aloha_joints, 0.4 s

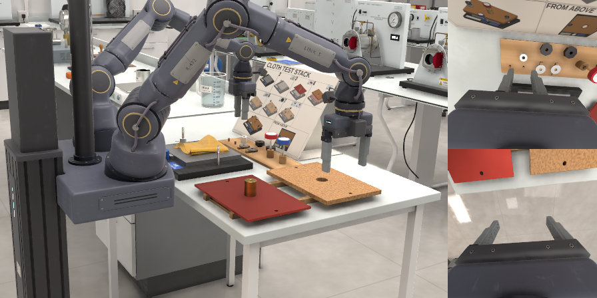R joints 38 26 9 79 -23 67 -112, 447 -499 161, 0 0 -100, 100 0 0, 100. L joints 5 49 13 69 -33 68 18, 590 209 113, -1 0 -100, 0 -100 0, 36. Torso joints 524. Base. Camera -478 -1538 593, 48 83 -28, 87 -49 2
[0.091, 0.855, 0.235, 1.210, -0.570, 1.184, 0.314, 0.33, 0.658, 0.458, 0.164, 1.374, -0.409, 1.163, -1.953, 0.91, 0.524, 0.000, 0.000, 0.000]

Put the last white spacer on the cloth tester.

[0.100, 0.957, 0.209, 1.169, -0.589, 1.108, 0.315, 0.33, 0.659, 0.457, 0.164, 1.375, -0.408, 1.163, -1.954, 0.91, 0.524, 0.000, 0.000, 0.000]
